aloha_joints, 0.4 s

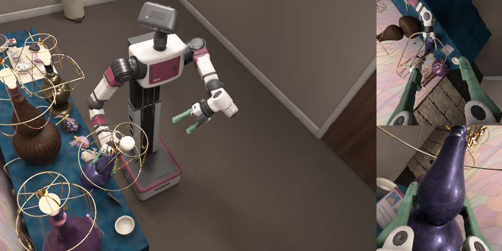R joints -21 29 95 -100 -45 -79, 384 -469 196, 77 -60 23, -63 -62 47, 87. L joints 87 2 39 -114 107 -163, 482 -127 427, -24 -67 -71, 38 60 -70, 83. Torso joints 919. Camera 1119 -651 1460, -47 41 -78, 53 84 12
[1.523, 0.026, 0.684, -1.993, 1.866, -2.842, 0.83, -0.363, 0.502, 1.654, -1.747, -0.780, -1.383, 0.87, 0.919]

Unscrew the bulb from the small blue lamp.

[1.561, -0.005, 0.611, -2.025, 1.839, -2.849, 0.83, -0.415, 0.470, 1.726, -1.922, -0.636, -1.373, 0.78, 0.919]
